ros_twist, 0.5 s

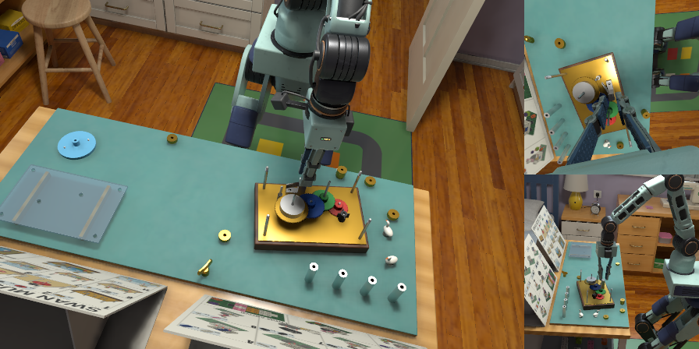R 441 89 121, 1 -2 -100, -98 -21 0, 20. Base. Camera 980 57 772, -61 -7 -79, -22 97 9

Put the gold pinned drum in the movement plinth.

twist: {linear: {x: -0.097, y: 0.087, z: 0.054}, angular: {x: 0.02, y: 0.01, z: 0.00}}
gripper: {position: 0.039}
cmd_vel: {linear: {x: 0.000, y: 0.000}, angular: {z: 0.000}}
